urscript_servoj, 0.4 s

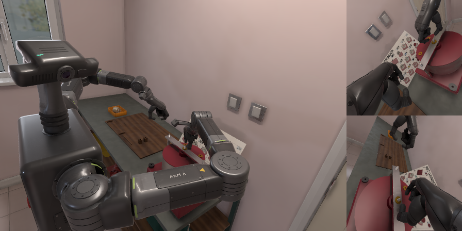R joints 96 25 -92 88 94 -54 2, 506 15 287, 0 -1 -100, 48 88 -1, 15, tips 17 26 106, 17 68 108, 6 44 74, -10 40 65, -21 39 59. L joints 125 59 -120 109 95 -50 19, 480 239 327, 0 0 -100, -87 49 0, 15, tips 17 -26 106, 17 -68 108, 6 -44 74, -10 -40 66, -21 -39 60. Torso joints 383. Base. Camera -46 -549 812, 56 71 -43, 80 -59 8
servoj([1.6791, 0.4435, -1.6034, 1.5403, 1.6493, -0.9451, 0.0294]) # right
rq_move(215) # right
set_thumb([0.017, 0.026, 0.106]) # right
set_index([0.017, 0.068, 0.108]) # right
set_middle([0.006, 0.044, 0.074]) # right
set_ring([-0.010, 0.040, 0.065]) # right
set_little([-0.021, 0.039, 0.059]) # right
servoj([2.1848, 1.0332, -2.0944, 1.8948, 1.6559, -0.8793, 0.3348]) # left
rq_move(215) # left
set_thumb([0.017, -0.026, 0.106]) # left
set_index([0.017, -0.068, 0.108]) # left
set_middle([0.006, -0.044, 0.074]) # left
set_ring([-0.010, -0.040, 0.066]) # left
set_little([-0.021, -0.039, 0.060]) # left
set_torso([0.383])
set_base([0.000, 0.000, 0.0000])

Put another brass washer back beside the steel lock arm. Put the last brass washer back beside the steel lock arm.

servoj([1.7045, 0.4789, -1.6694, 1.4769, 1.4880, -0.9287, 0.3303]) # right
rq_move(216) # right
set_thumb([0.017, 0.026, 0.107]) # right
set_middle([0.006, 0.044, 0.075]) # right
set_ring([-0.010, 0.040, 0.066]) # right
servoj([2.0648, 0.7528, -2.0581, 1.7313, 1.6816, -0.7706, 0.3589]) # left
rq_move(214) # left
set_index([0.017, -0.069, 0.108]) # left
set_little([-0.021, -0.038, 0.060]) # left
set_base([0.000, 0.000, 0.0001])
